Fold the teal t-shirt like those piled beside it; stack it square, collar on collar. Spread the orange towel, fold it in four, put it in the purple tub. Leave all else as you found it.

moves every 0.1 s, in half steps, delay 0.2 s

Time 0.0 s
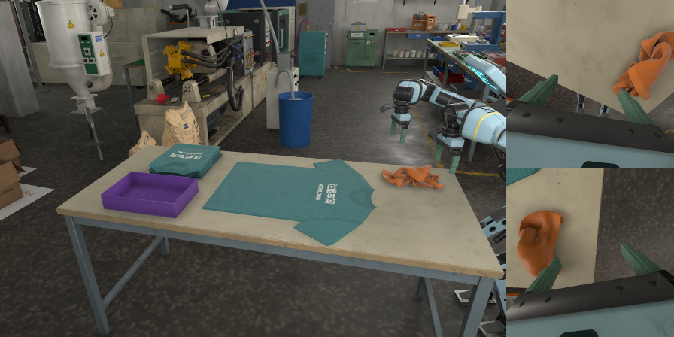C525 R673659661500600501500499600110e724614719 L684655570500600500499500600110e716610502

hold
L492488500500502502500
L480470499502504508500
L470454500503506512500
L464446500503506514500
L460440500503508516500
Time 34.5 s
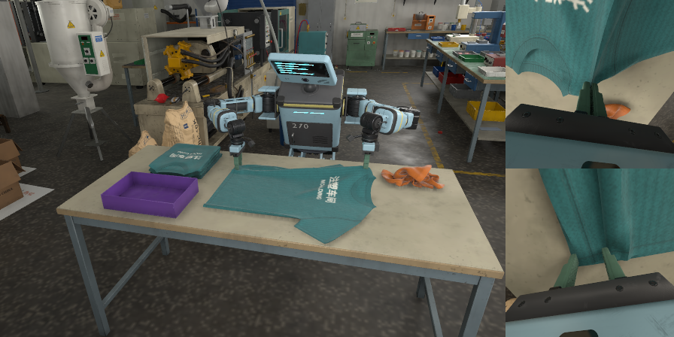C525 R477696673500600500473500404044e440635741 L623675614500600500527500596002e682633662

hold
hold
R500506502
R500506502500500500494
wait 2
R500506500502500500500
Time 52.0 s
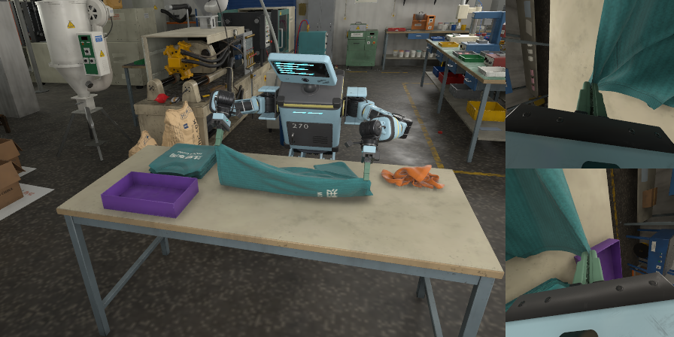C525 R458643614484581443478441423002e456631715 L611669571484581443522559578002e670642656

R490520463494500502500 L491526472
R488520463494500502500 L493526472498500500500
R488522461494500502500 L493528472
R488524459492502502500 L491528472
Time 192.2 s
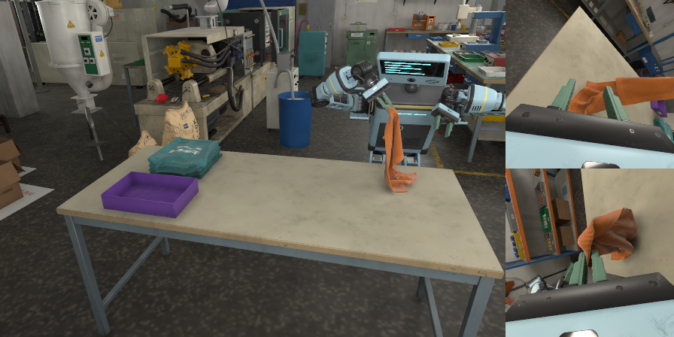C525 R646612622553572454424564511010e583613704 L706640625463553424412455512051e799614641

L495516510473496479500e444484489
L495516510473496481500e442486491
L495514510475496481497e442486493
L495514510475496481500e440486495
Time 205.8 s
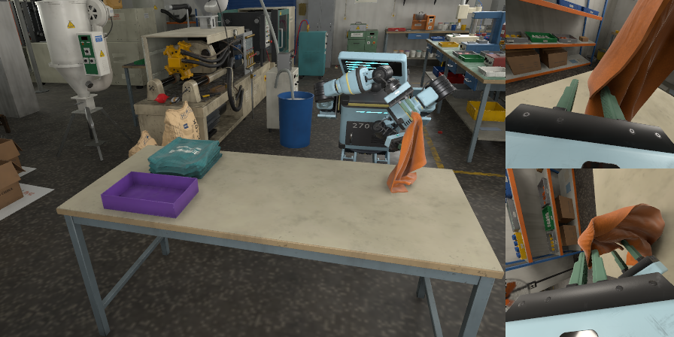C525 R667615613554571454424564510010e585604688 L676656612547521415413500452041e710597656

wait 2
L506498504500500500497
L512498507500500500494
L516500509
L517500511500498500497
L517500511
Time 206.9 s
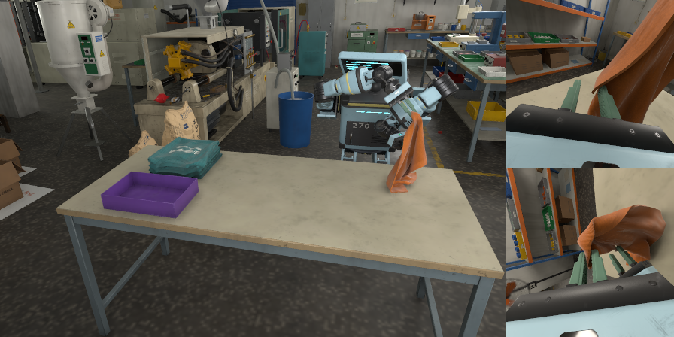C525 R667615613554570454424564510010e585604688 L682656615548521415413500451032e715596656

L504500502500500498497
L500500500
hold
hold
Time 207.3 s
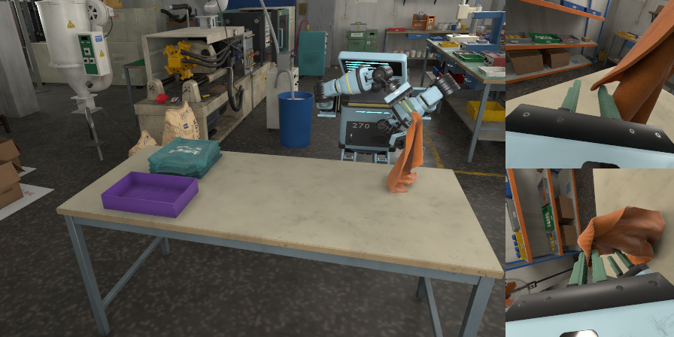C525 R667615613554570454424564510010e585604688 L683656616548521415413501451029e715596656

hold
hold
hold
hold
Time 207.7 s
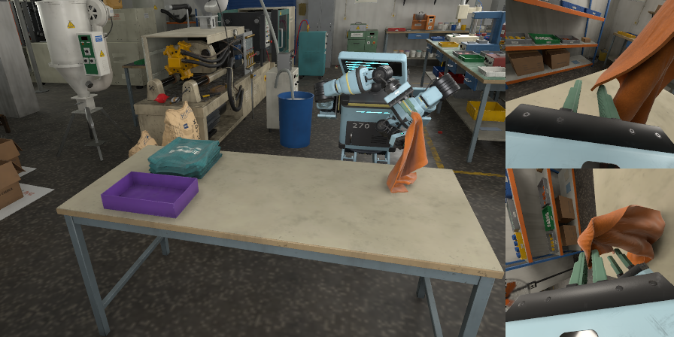C525 R667615613554570454424564510010e585604688 L683656616548521415413501451029e715596656

hold
hold
hold
hold
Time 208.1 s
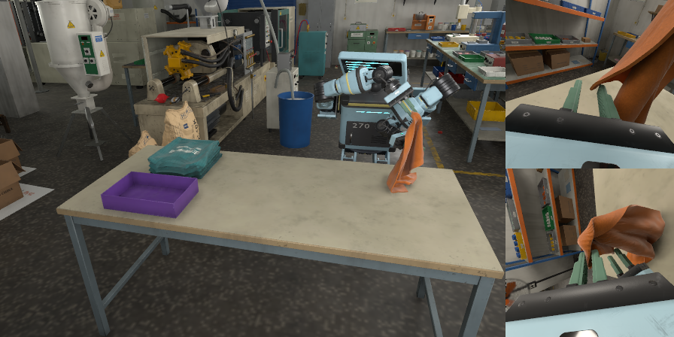C525 R667615613554570454424564510010e585604688 L683656616548521415413501451029e715596656

hold
hold
hold
hold
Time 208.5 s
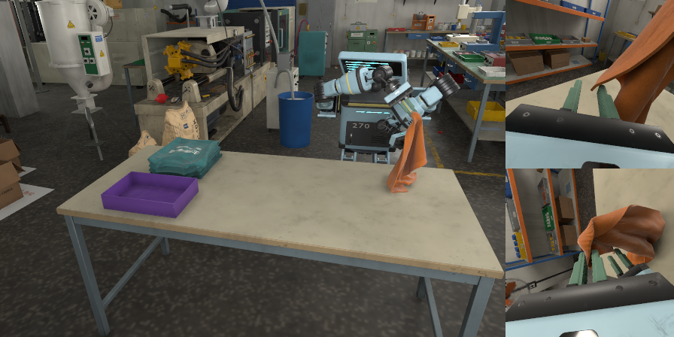C525 R667615613554570454424564510010e585604688 L683656616548521415413501451029e715596656

hold
hold
hold
hold
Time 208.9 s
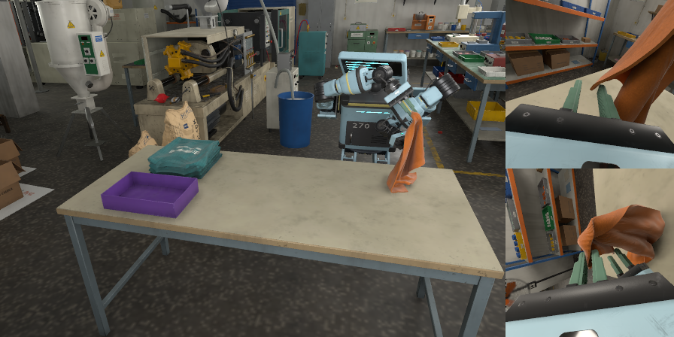C525 R667615613554571454424564510010e585604688 L683656616548521415413501451029e715596656

hold
hold
hold
hold
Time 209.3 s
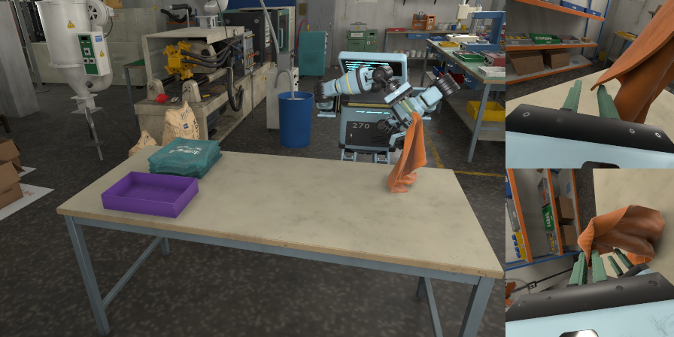C525 R667615613554570454424564510010e585604688 L683656616548521415413501451029e715596656

hold
L500500498500506502500
L502500498500514502500
L502500498502518500500
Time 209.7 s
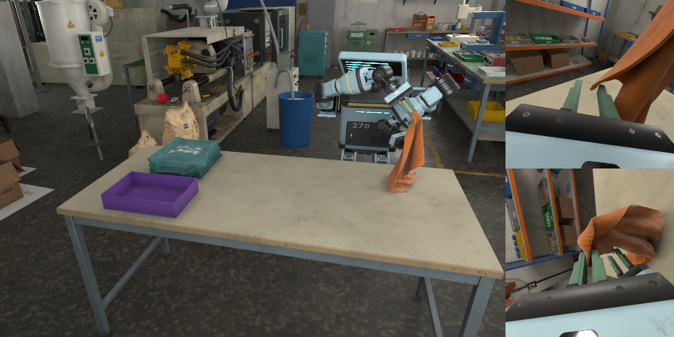C525 R667615613554570454424564510010e585604688 L683656616546521414412500453029e716596656

L500500498502518500500
L500500498502520502500
L500500498502522502500e548506494
L502500496502524502500e561518489
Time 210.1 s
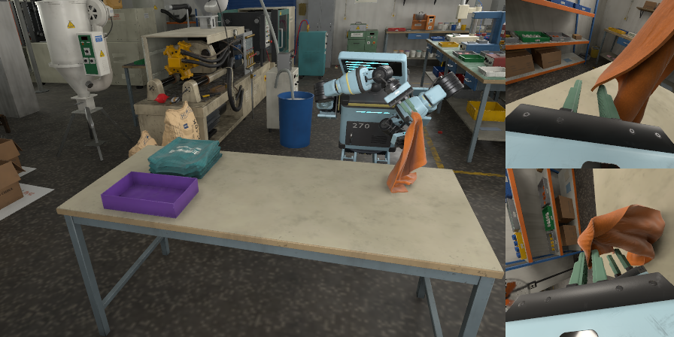C525 R667615613554570454424564510010e585604688 L683656615534522409406500465029e722594656

L502500496502524502500e563522489
L500500496502524500500e558520493
L500500496500522500500e558524493
L500500496500522500500e560528495
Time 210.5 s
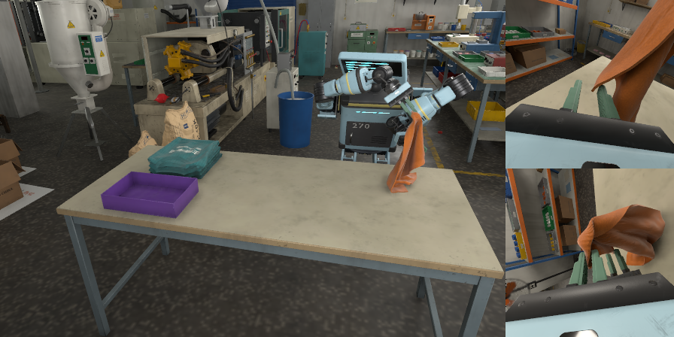C525 R667615613554570454424564510010e585604688 L683656615519524405402499480029e735598654

L500500496500522500500e558526499
L498500496500522500500e558528501
L498500494500520500500e556534501
L500502494500518500500
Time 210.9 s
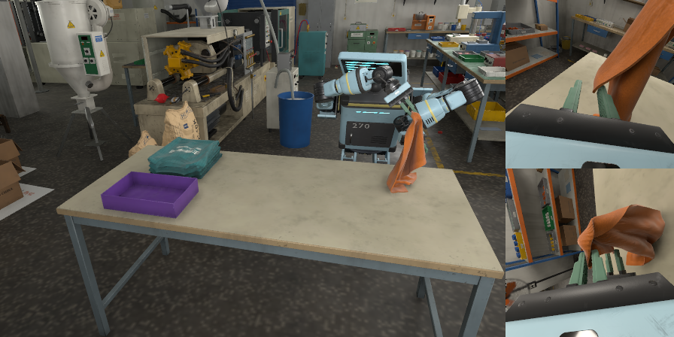C525 R667615613554570454424564510010e585604688 L683656614503524403400500497029e748604654

L500500496500516500500e542518508
L500500498500510500500
L500500500
hold
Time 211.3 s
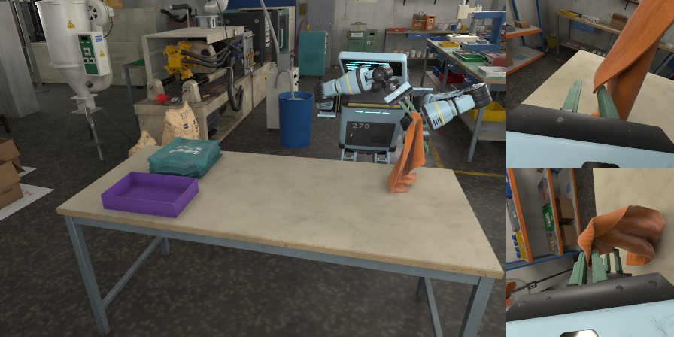C525 R667615613554571454424564510010e585605688 L683657613490525404401500510029e757608655

hold
hold
hold
hold
hold
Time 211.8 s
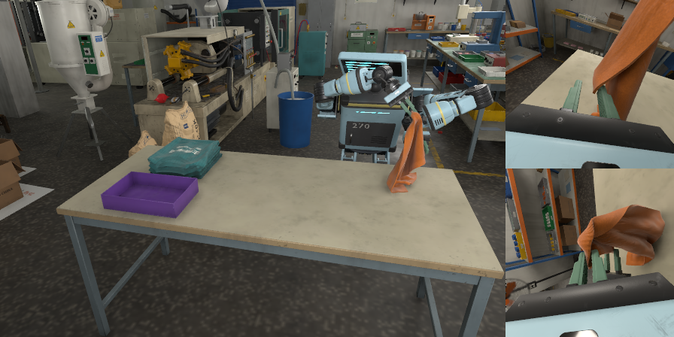C525 R667615613554570454424564510010e585604688 L683657613490525404401500510029e757608655

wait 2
L496500496
L495500490500500500496e500512496
L493500488e506524492
L493498490500500500485e502518494
L492500494e498514494
L490500497500500500486e494514494
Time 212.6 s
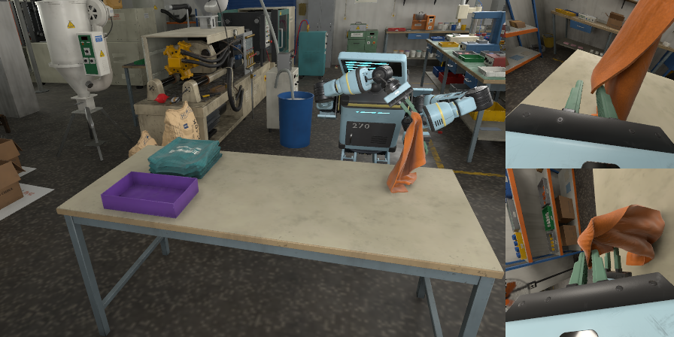C525 R667615613554570454424564510010e585604688 L682656610490525404401500510014e757611654

L492500498e492508496
L494500500e494502498
L496500500
hold
